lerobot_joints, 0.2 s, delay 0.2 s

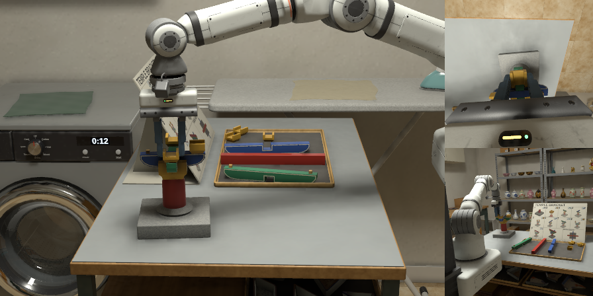R joints -20 60 42 0 78 103, 752 252 186, 0 1 -100, 99 11 0, 32. Torso joints 557. Base. Camera 534 1645 648, 8 -95 -31, -100 -8 -2
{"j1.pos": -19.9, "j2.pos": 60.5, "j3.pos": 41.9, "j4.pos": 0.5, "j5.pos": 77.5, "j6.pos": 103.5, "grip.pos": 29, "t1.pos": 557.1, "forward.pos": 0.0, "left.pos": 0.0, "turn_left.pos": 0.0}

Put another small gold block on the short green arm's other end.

{"j1.pos": -19.9, "j2.pos": 60.4, "j3.pos": 42.2, "j4.pos": 0.4, "j5.pos": 77.2, "j6.pos": 103.5, "grip.pos": 42, "t1.pos": 557.0, "forward.pos": 0.1, "left.pos": 0.0, "turn_left.pos": 0.0}
